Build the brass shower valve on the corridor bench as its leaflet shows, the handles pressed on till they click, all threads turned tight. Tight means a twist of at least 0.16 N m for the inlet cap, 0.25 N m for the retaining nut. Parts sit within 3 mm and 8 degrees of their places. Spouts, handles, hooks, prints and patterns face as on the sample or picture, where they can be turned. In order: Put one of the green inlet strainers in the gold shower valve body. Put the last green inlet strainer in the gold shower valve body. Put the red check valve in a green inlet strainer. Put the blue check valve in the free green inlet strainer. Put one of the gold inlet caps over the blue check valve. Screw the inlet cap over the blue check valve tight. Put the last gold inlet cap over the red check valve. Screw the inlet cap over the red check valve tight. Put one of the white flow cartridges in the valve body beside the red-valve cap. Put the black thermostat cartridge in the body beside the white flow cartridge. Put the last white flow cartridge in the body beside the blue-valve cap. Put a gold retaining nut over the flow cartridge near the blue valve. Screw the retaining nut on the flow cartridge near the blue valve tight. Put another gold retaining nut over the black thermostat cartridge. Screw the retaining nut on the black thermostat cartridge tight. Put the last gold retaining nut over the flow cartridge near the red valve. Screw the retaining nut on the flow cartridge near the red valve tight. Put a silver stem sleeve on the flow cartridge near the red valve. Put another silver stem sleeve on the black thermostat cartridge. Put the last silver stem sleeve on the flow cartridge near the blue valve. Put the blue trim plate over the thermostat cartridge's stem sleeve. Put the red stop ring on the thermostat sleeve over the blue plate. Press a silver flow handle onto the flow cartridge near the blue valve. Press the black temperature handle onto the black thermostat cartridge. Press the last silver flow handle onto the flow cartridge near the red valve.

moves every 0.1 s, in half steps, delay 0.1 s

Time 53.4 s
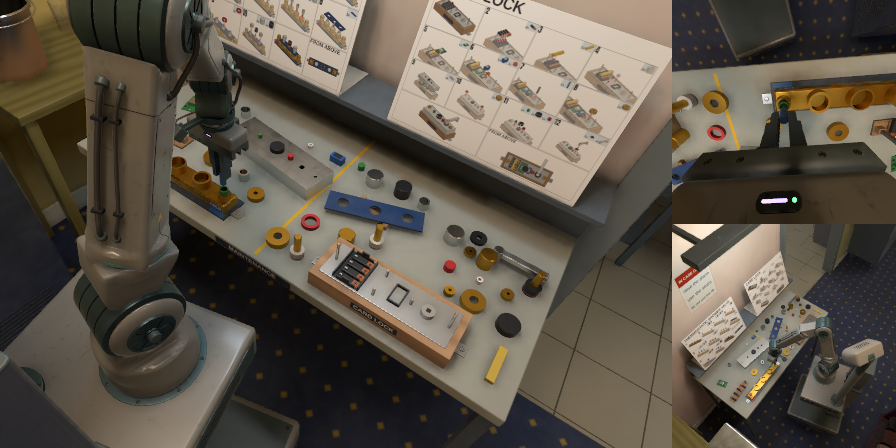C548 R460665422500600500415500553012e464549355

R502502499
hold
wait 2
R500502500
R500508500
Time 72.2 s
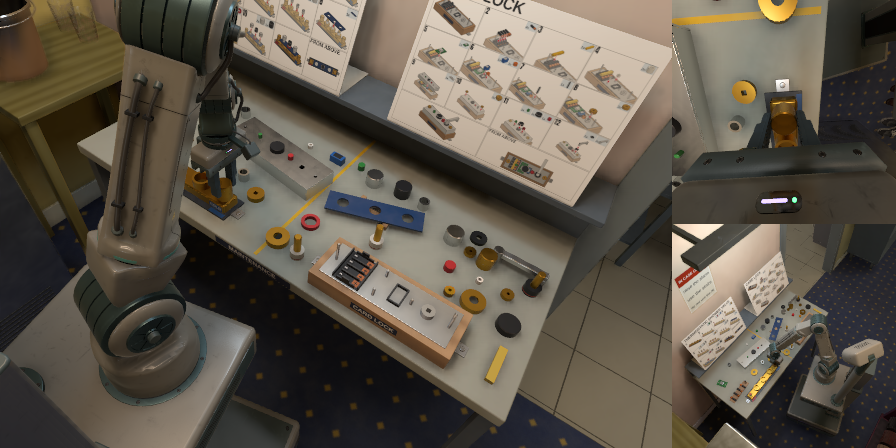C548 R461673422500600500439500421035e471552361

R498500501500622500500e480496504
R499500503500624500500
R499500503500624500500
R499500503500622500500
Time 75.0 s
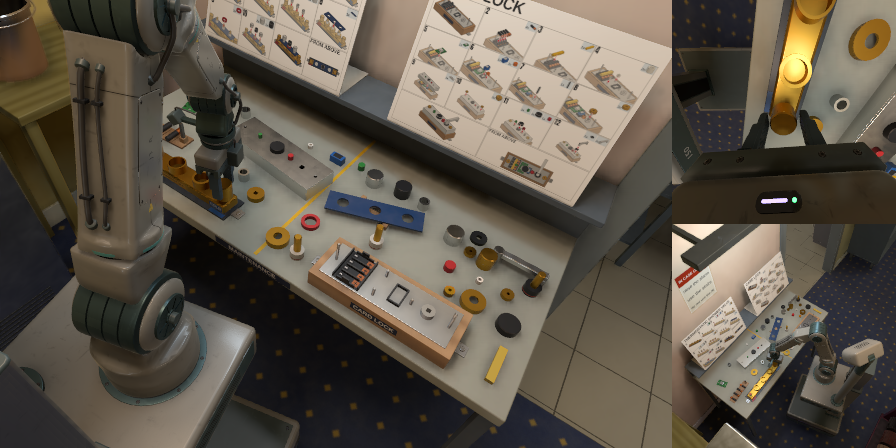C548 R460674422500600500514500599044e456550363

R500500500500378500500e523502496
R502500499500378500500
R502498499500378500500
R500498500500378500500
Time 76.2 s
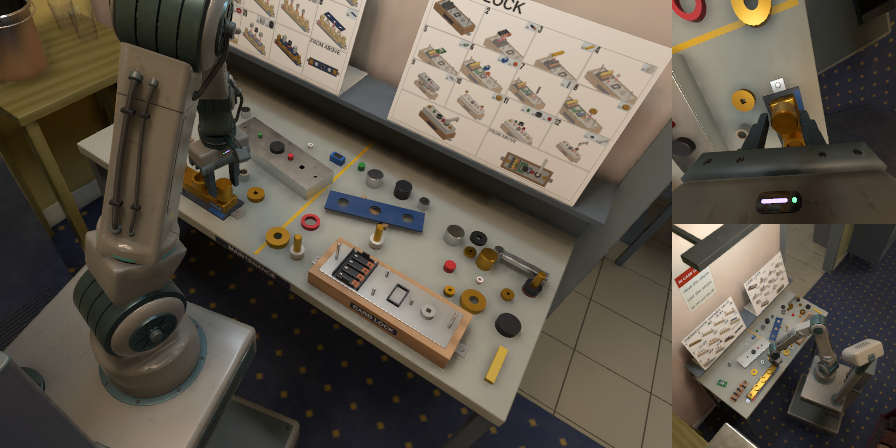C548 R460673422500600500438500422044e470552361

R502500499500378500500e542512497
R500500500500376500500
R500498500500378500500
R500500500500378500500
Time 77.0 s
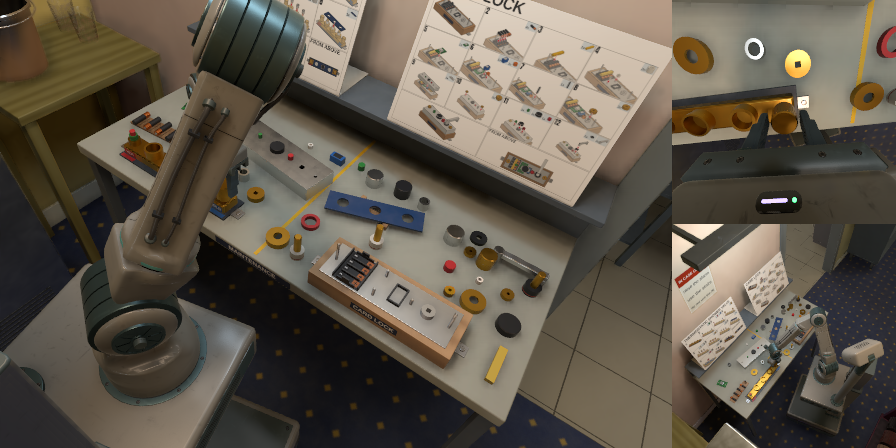C548 R460673422500600500588500452044e488558360

R502500499500378500500
R499500498500386500460
R500500500500426500460
R500500500500470500460
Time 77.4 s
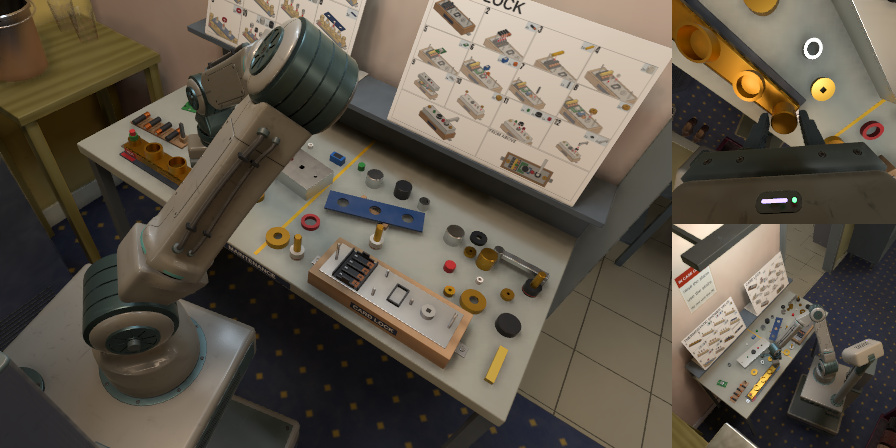C548 R460673422500600500595500532035e502566360

R500500500500494500490
R500500500500500500490
R500500500500502500490
hold
hold
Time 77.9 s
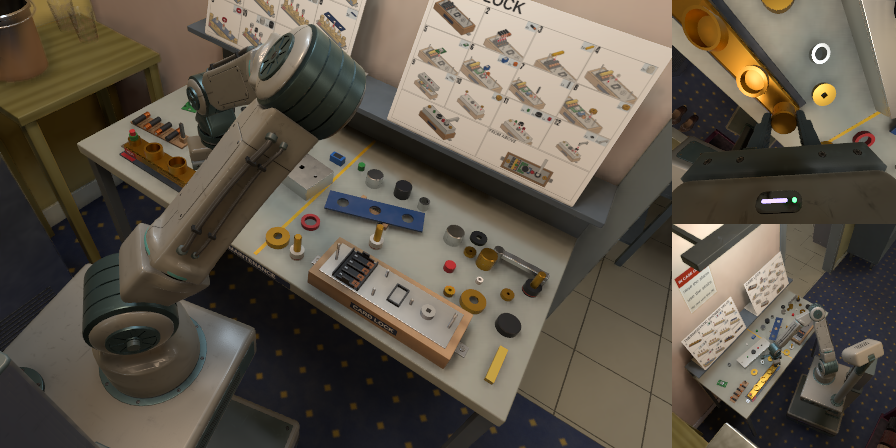C548 R460673422500600500593500537035e504568361

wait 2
R500500500500548500500
R500500500500596500500
R500500500500620500500
R500500500500622500500
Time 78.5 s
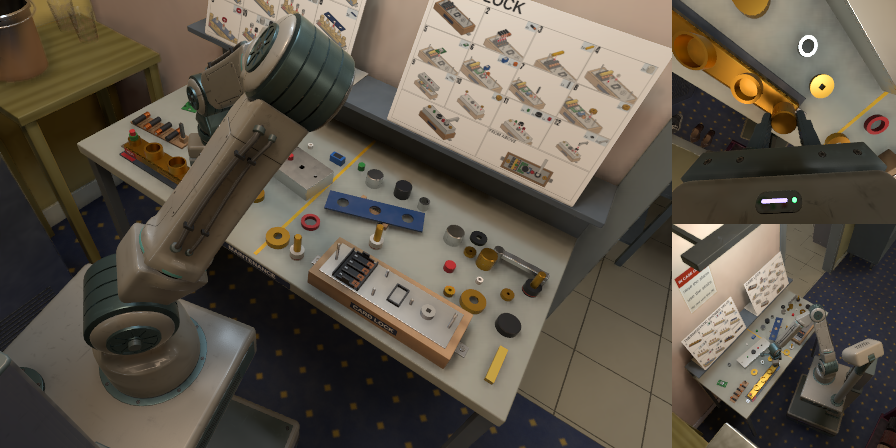C548 R460673422500600500600500506035e499564360

R500500500500624500500
R500500500500624500500
R500500500500622500500
R500500500500622500500
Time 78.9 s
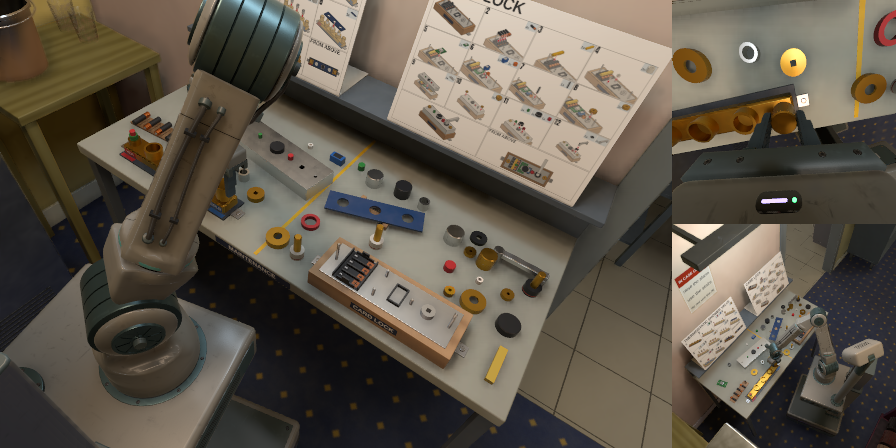C548 R460673422500600500568500427035e485557360

R500500500500622500500
R500500500500622500500
R500500500500622500500
R500500500500624500500
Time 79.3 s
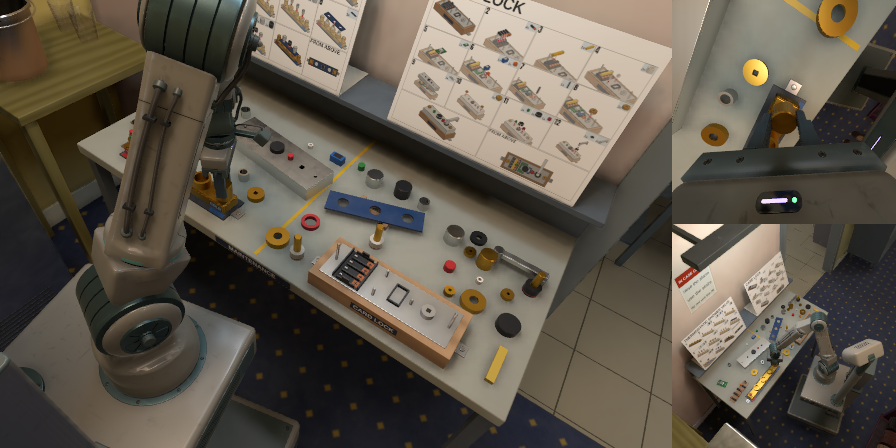C548 R460673422500600500489500401035e475553360

R500500500500624500500
R500500500500622500500
R500500500500622500500
R500500500500622500500
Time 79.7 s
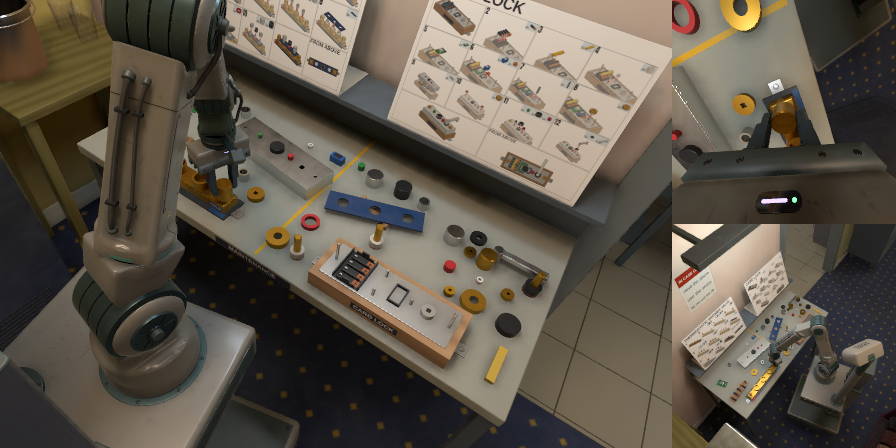C548 R460673422500600500416500445035e467551361

R500500500500622500500
R500500500500622500500
R500500500500624500500
R501500502500624500500e490500503
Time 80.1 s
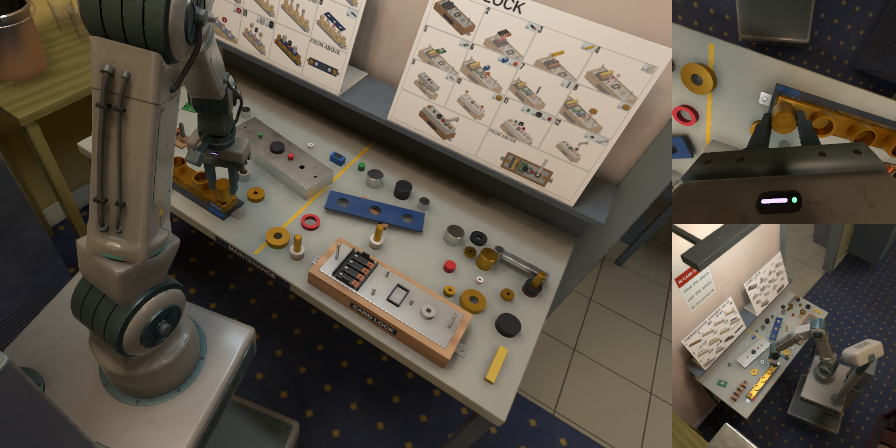C548 R460673422500600500404500528035e462551362

R501500502500622500500
R501500502500622500500
R501500502500624500500
R500500500500624500500
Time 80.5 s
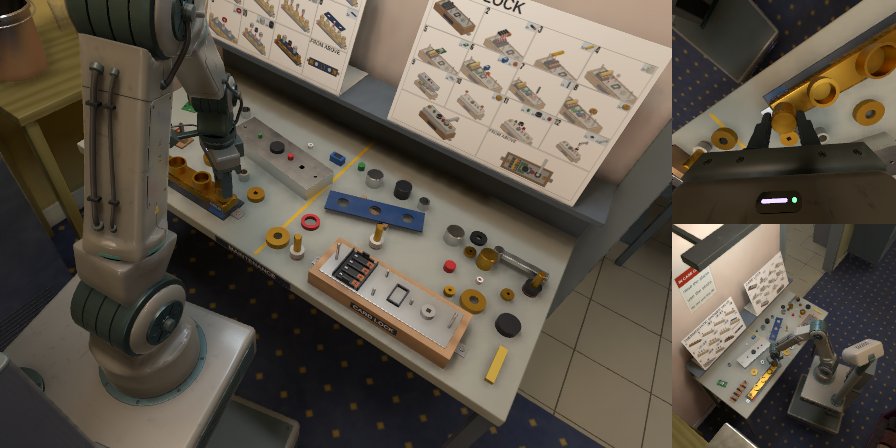C548 R460674422500600500460500592035e460550362

R500500500500622500500
R500500500500622500500
R500500500500622500500
R500500500500624500500
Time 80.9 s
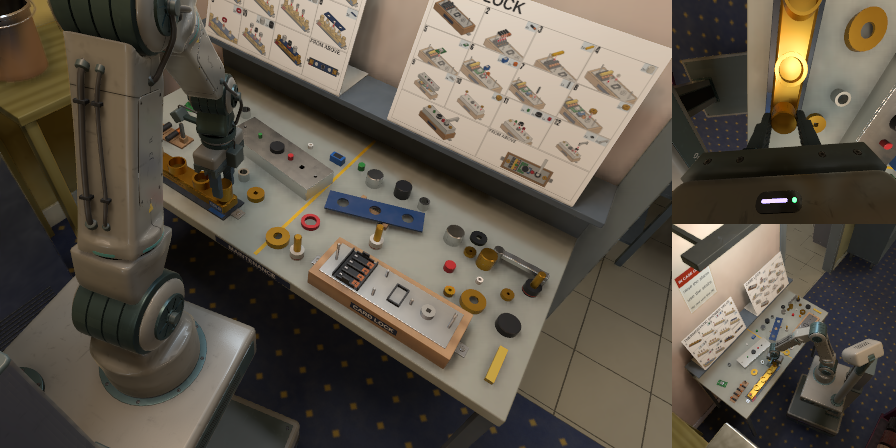C548 R460674422500600500544500590035e456550363

R500500500500624500500
R500500500500616500500
R500500500500576500500
hold
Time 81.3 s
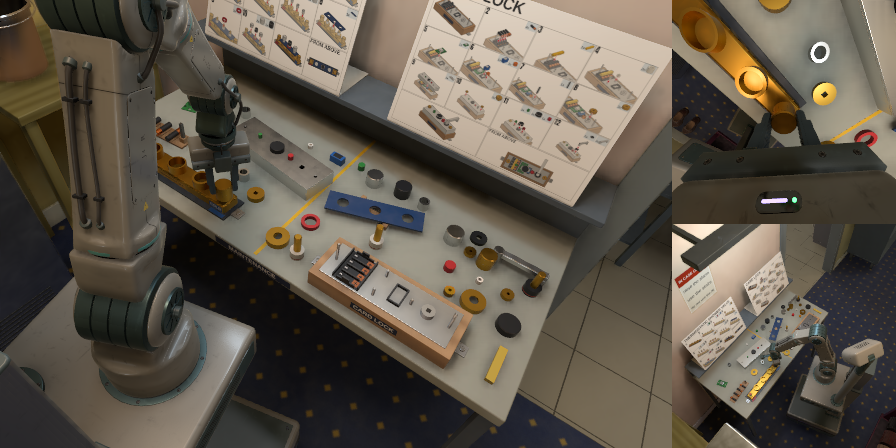C548 R460674422500600500598500519036e452550363

hold
hold
R500500500500502500513
hold
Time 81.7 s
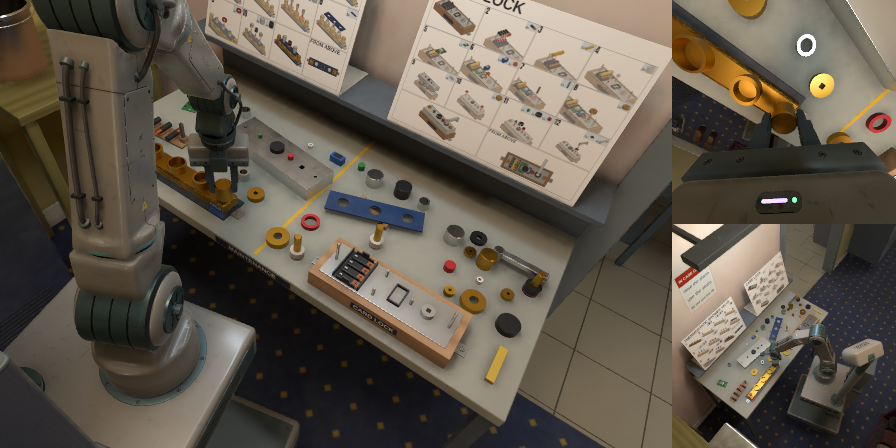C548 R460674422500600500599500514035e452550363

hold
hold
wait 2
R500486500
R502466499500498500500
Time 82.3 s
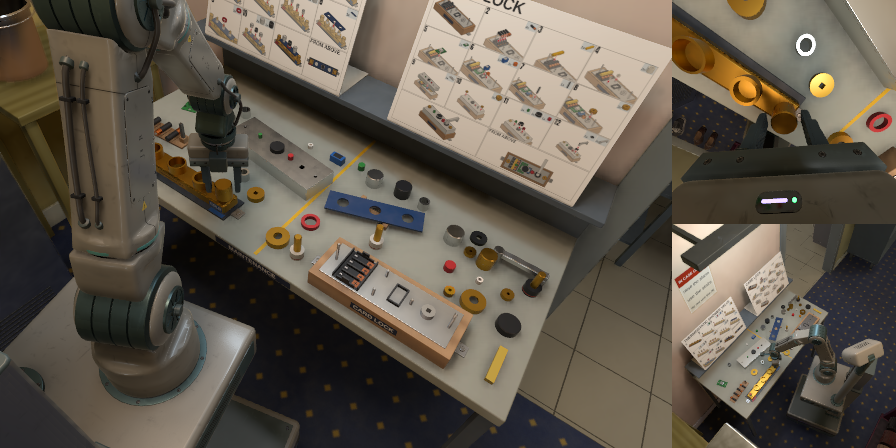C548 R460674422500600500599500513048e452550363

R511438499500490500500
R528420496500474500500
R559430491500444500500
R589454483500414500500
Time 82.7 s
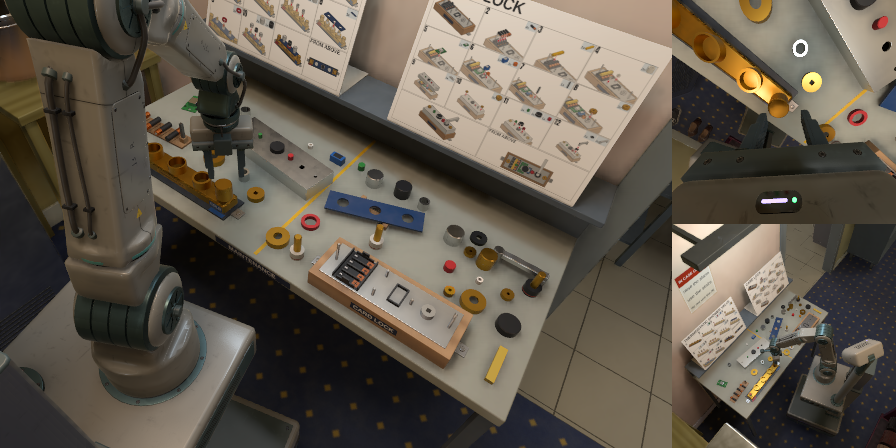C548 R464661421500600500597500525048e452548355

R608478480498396501500
R612492480500390500500
R612500480499390498500
R612500480499390498500
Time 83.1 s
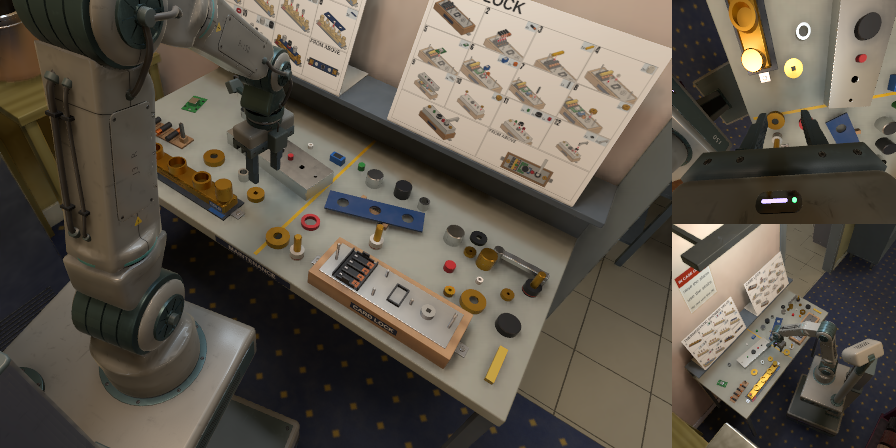C548 R486656417499600500556500583048e456547351

R612500480500390500500
R612500480500390500500
R614500479500388500500
R614500479499386498503
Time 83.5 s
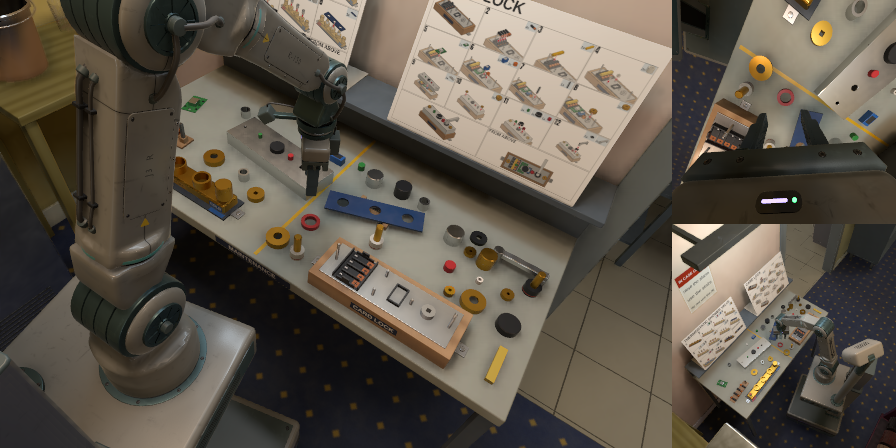C548 R509656413499600500482500598048e463549355

R615500478500384500500e562518509
R615500478500384500500e569520505
R618500478500384500500
R616500479500384500500
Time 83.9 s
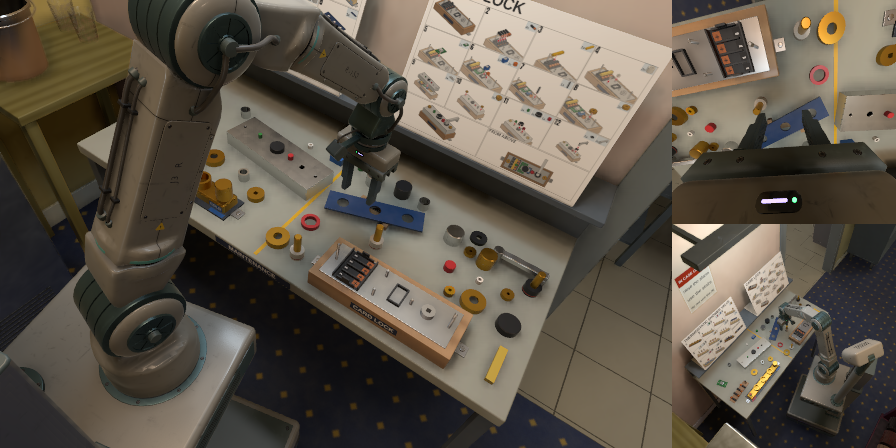C548 R533656409499600500416500554051e476552357

R616500479502384499500
R618500478502384499500
R618500478501384497500
R616502479499384498500
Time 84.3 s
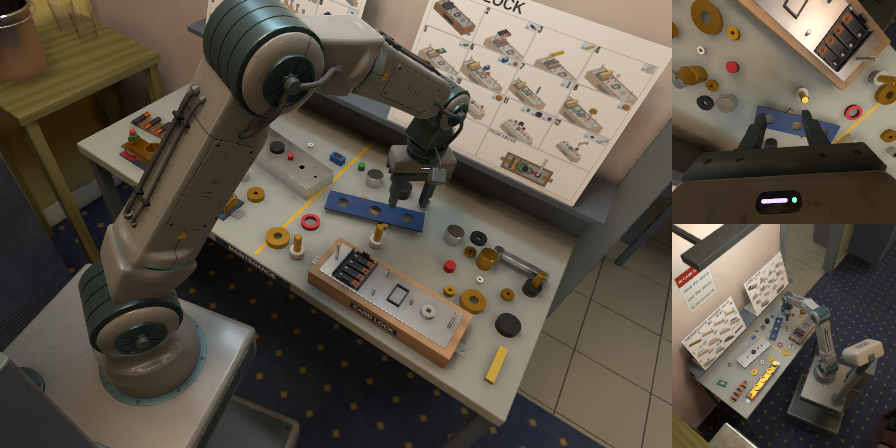C548 R557656405499600500403499476051e492559357

R615500478500384500500
R618500478500384500500
R618506478502386499500
R616514479502386499500
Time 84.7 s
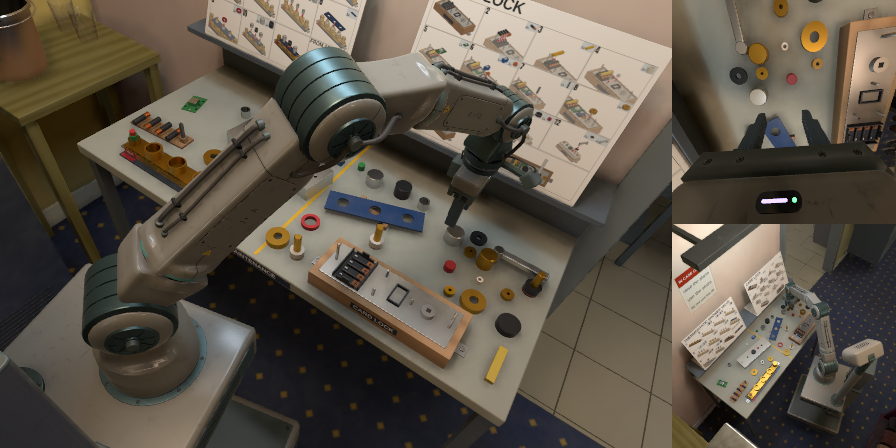C548 R581656400499600500452499412051e509570354

R603536480502398499500
R583564484501418497500
R551576493499448498500
R524568498499474498500
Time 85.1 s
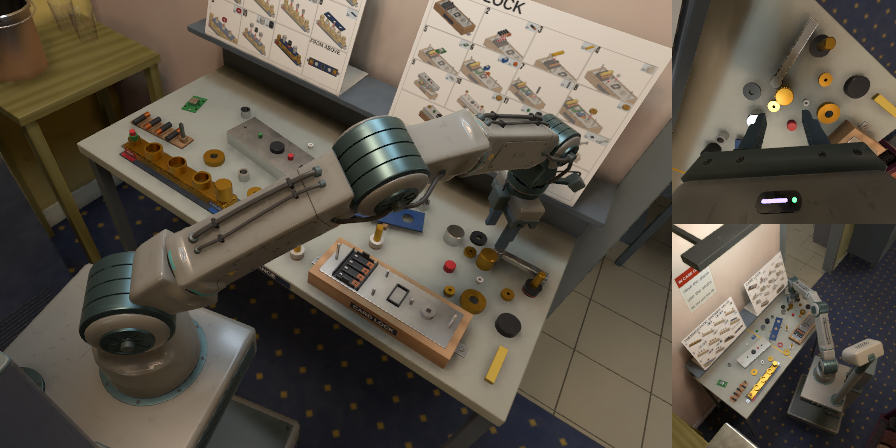C548 R601666397499600500515500401051e526588352

R505544502
R500520500
hold
hold
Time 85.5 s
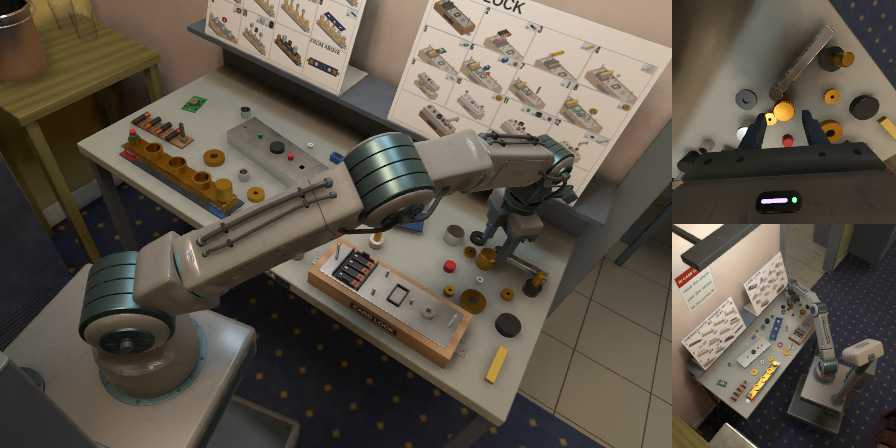C548 R602673397500600500522500402051e529593353

hold
R500508500
R500518500
R499534498
R499542498
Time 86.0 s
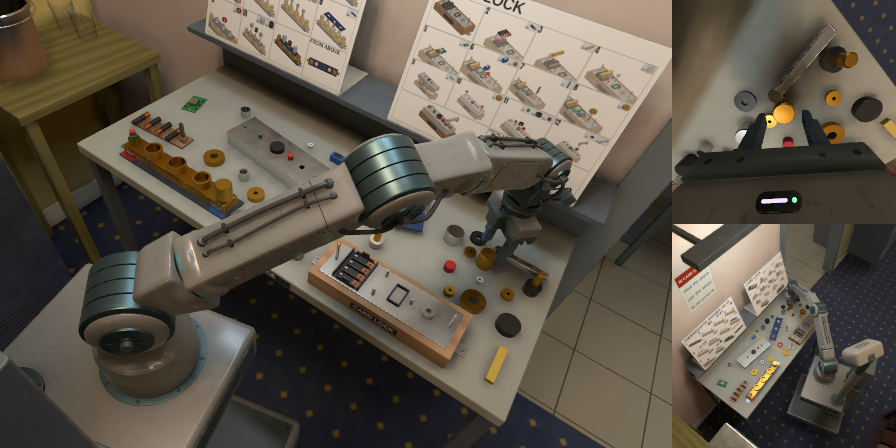C548 R602676397500600500522500402051e529594353

R500538500
R500526500
R500512500
hold
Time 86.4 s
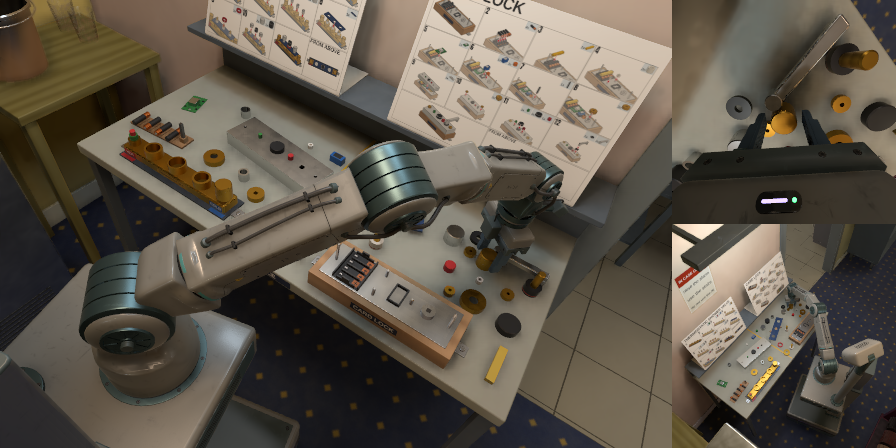C548 R602683397500600500522500402051e531597353

R500500500
R498500501500500500460
R498500501500500500460
R500500500500500500465
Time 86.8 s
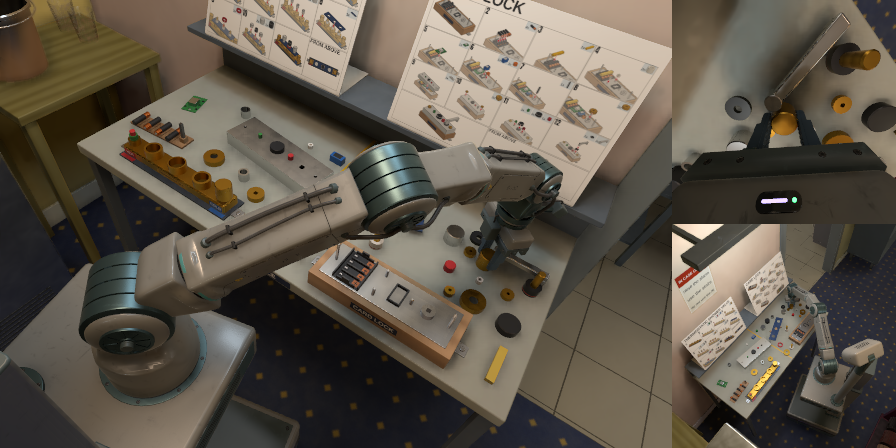C548 R602683397500600500522500402035e531597353

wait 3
R500484500
R498464501
R496432502500498500500
R489406504500496500500
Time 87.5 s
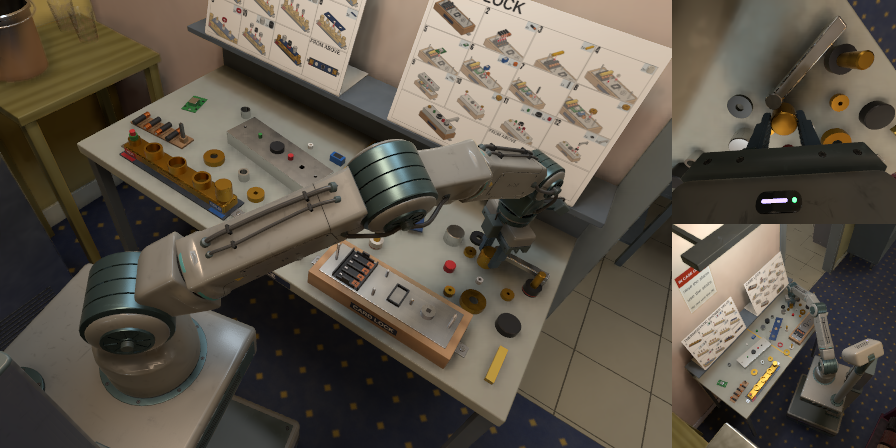C548 R602680397500600500522500402035e530595353

R469392510500492500500
R443394517500486500500
R413424529500478500500
R389456538500470500500
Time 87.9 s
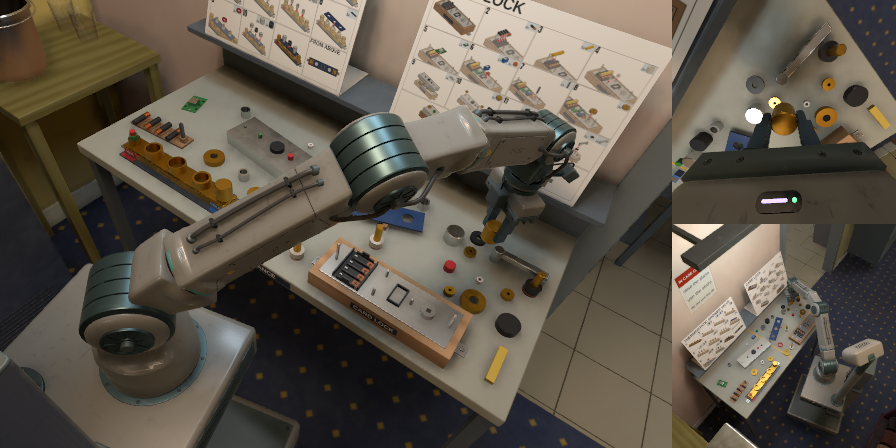C548 R596660399500600500527500404035e523584352

R376484541498466501500
R374494540499466503500
R374500540501466502500
R374500540501468502500
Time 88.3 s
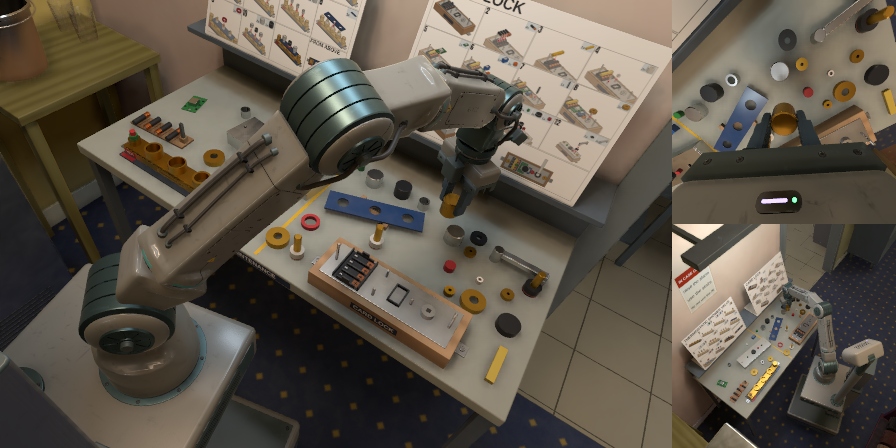C548 R572654406500600499548499412035e510569350

R374498540500468500500
R375500542500466500500
R375500542500466500500
R374500540501466502500
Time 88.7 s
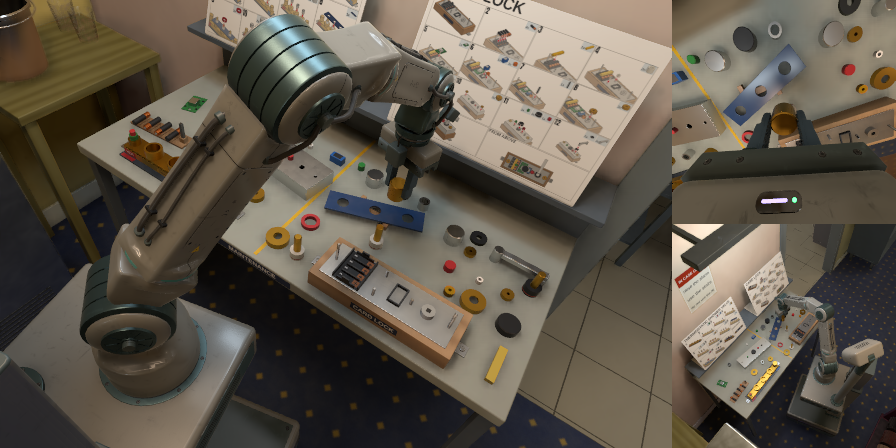C548 R546654415501600500567499426035e497560350

R374498540501466502500
R374498540501466502500e462482505
R374500540498466501500
R375500542498468501500
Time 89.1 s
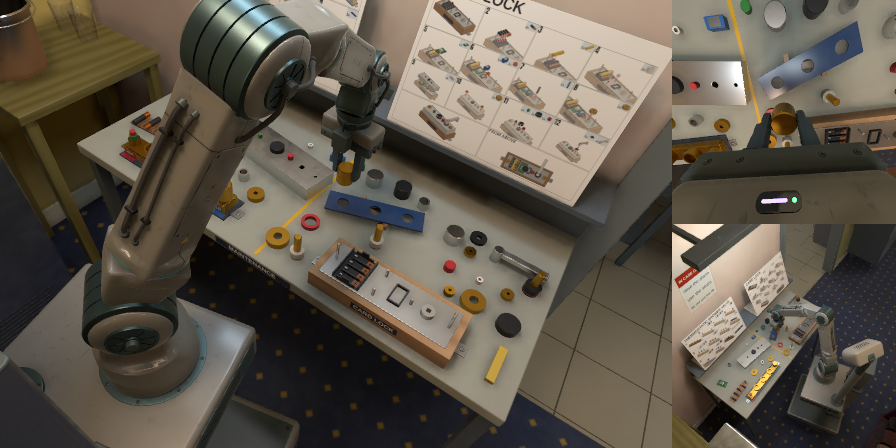C548 R520654423501600500583500445035e488555351

R375500542500468500500
R375498542501466502500
R375500539501466502500
R374500540501466502500
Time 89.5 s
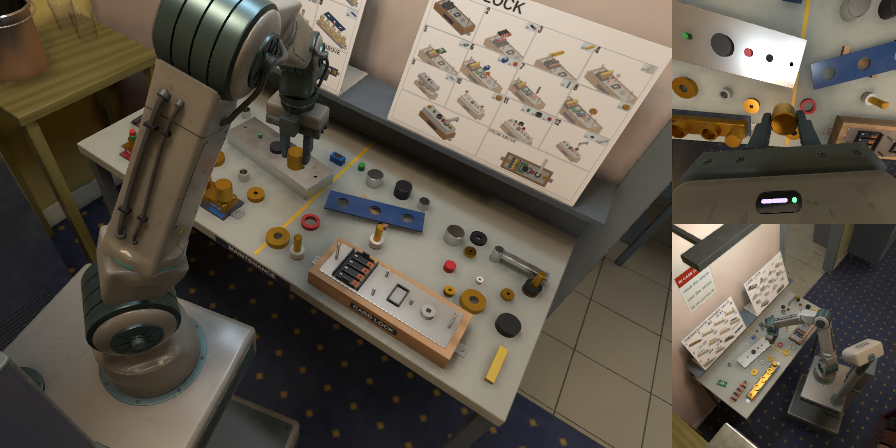C548 R494654431501600500594499466035e481553355

R374500540500466500500
R375498542500466500500
R375500542500468500500
R375500542501468502500
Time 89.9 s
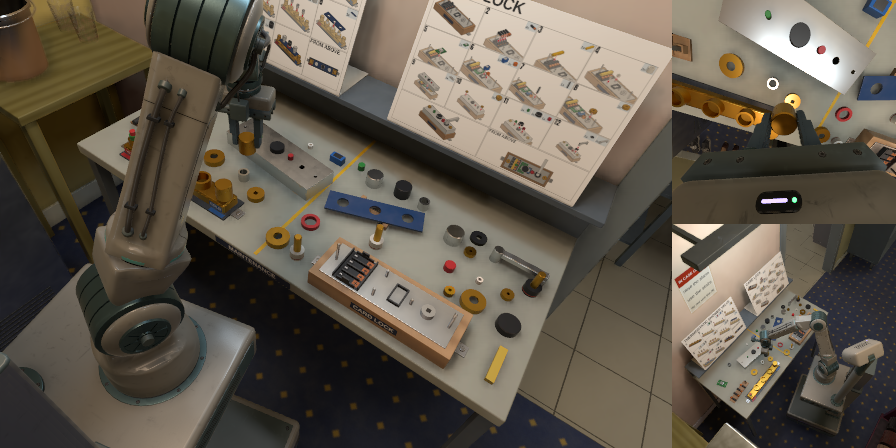C548 R468654439501600500599499490035e477554362

R374500540501466502500
R375500539501466502500
R375500542500466500500
R375498542500466500500
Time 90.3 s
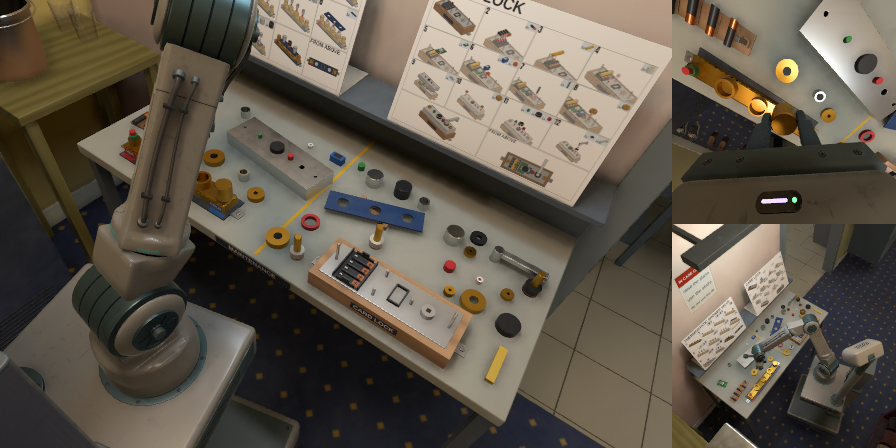C548 R442654447500600500599500514035e474558374

R375500542501466502500
R375506539501468502500
R385522536500470500500
R401542532500474500500
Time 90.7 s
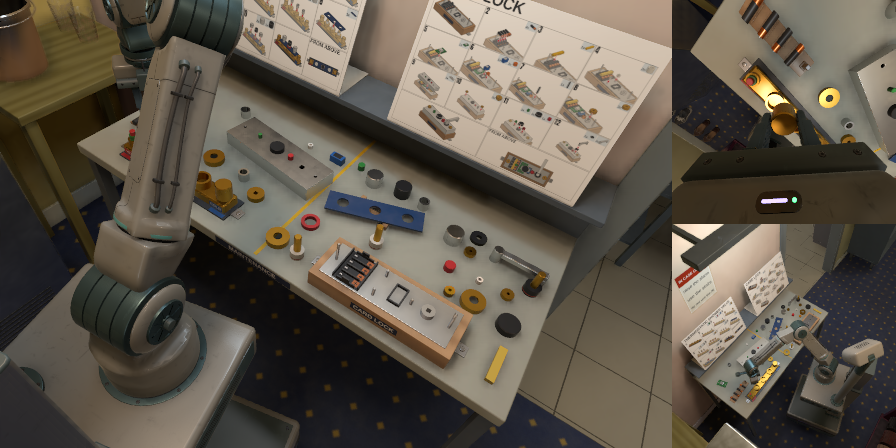C548 R416655456500600500593500537035e466566389

R436552521501482502500
R471550509
R495530503
R501512502
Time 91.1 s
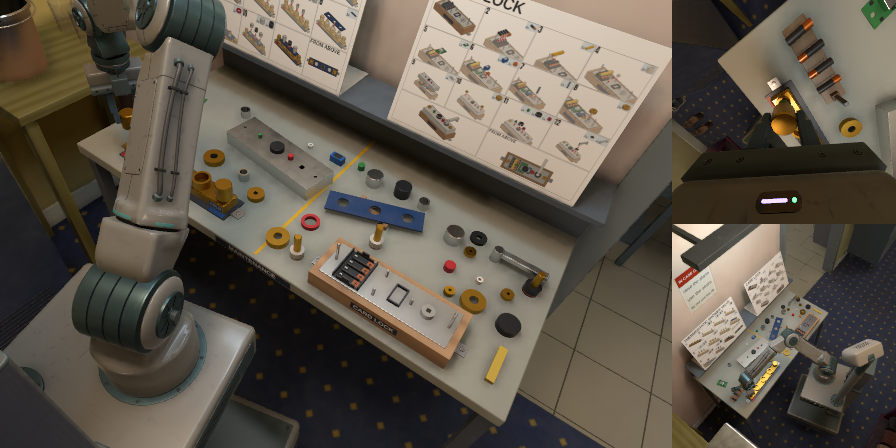C548 R402664460500600500587500549035e459575400

hold
R502500499
hold
hold
hold
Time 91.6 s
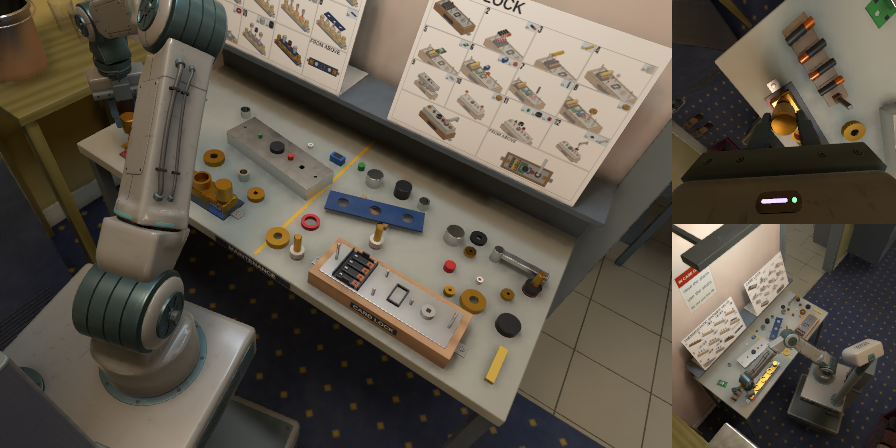C548 R402666460499600500587500549035e459575401

R499508498
R501516497
R501526497
R502530499
R500526500
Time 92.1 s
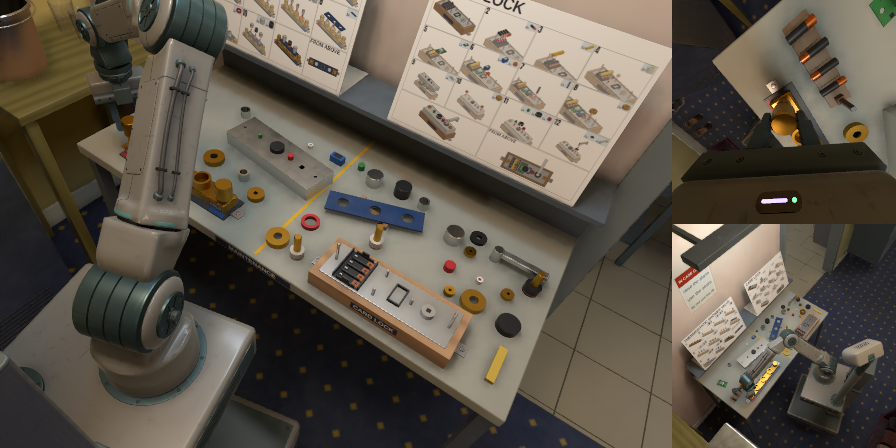C548 R402669460499600500587500549035e459576402

R500518500
hold
hold
hold
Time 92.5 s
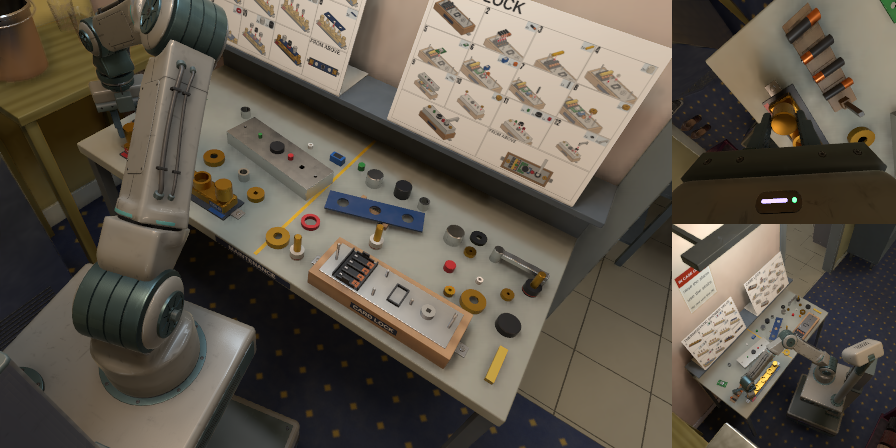C548 R402673460499600500587500549035e459578403

R502502499500546500500
R502502499500592500500
R502502499500616500500
R502502499500618500500
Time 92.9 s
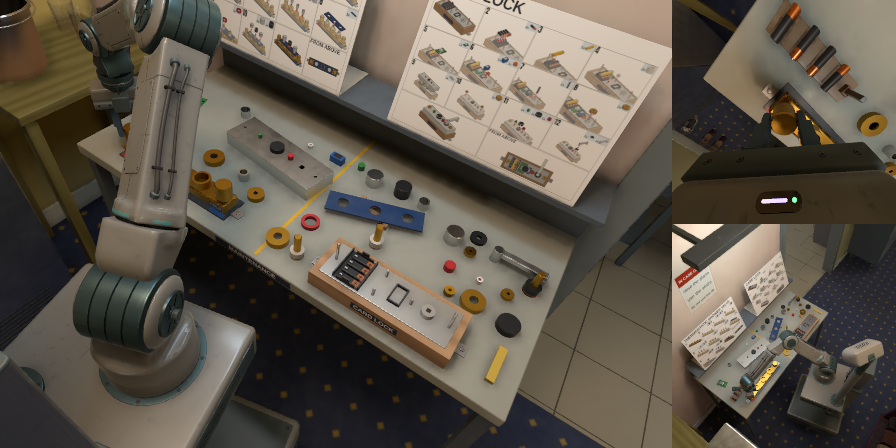C548 R402673460499600500598500520035e456576402

R500502500500620500500
R500502500500620500500
R500502500500618500500
R500502500500616500500
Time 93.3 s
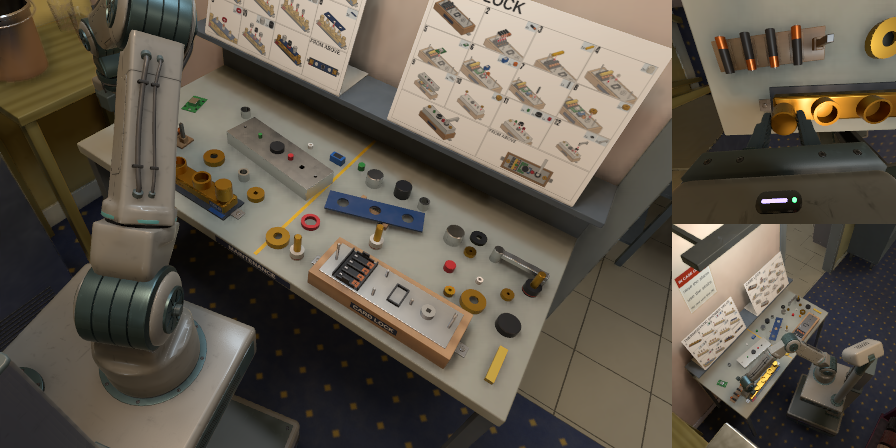C548 R402673460500600500580500441035e449572399

R500502500500618500500
R499502498500618500500
R497502499500618500500
R497502499500616500500
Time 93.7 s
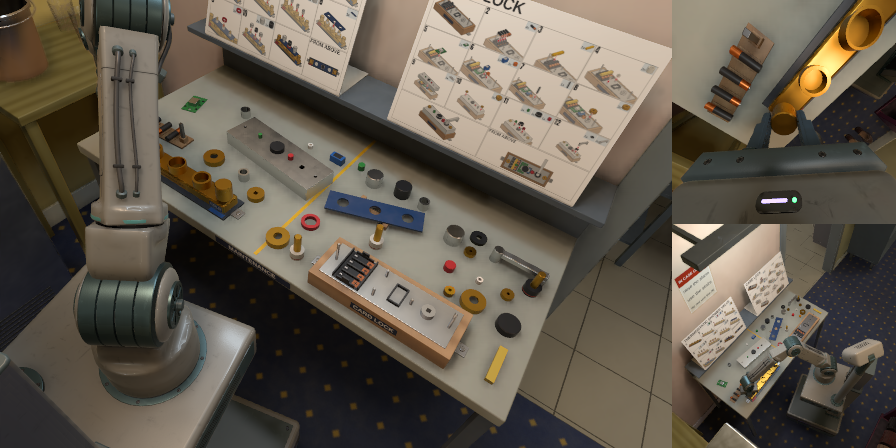C548 R402673460500600500510500401035e442570396

R498502501500618500500
R498502501500618500500
R498502501500618500500
R498502501500616500500
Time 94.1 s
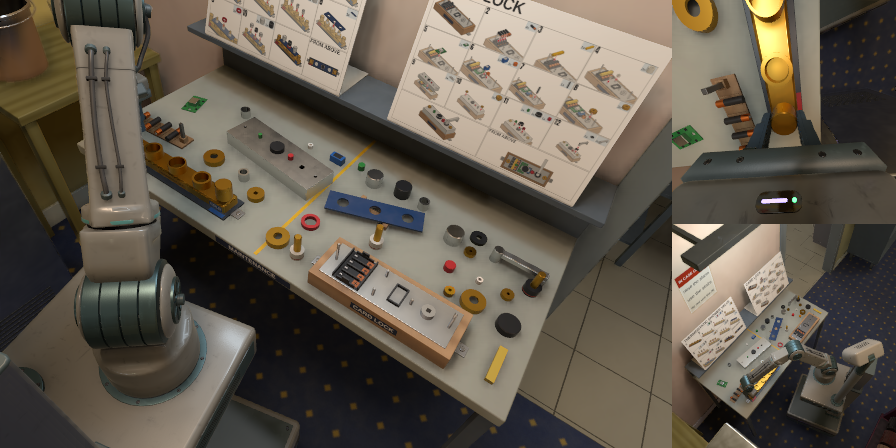C548 R402673460500600499433500426035e436568393

R498502501500616500500
R498502501500618500500
R500502500500618500500
R500502500500618500500
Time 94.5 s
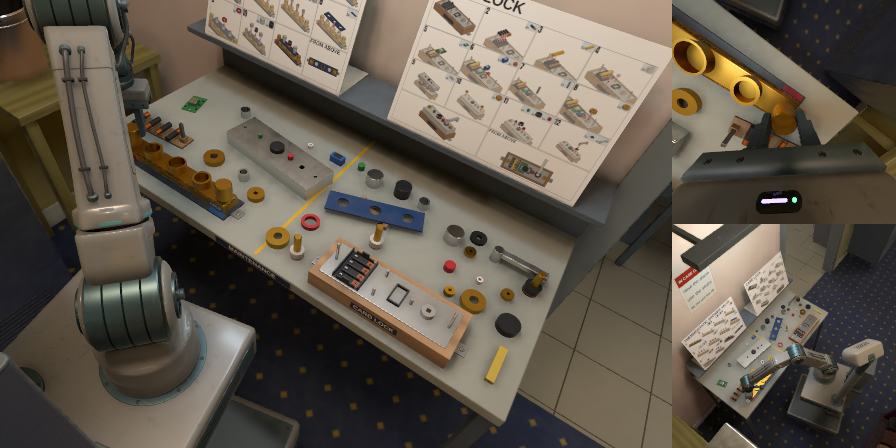C548 R402673460500600499400500499035e429568391

R501502502500618500500
R501502502500618500500
R503502501500618500500
R503502501500618500500
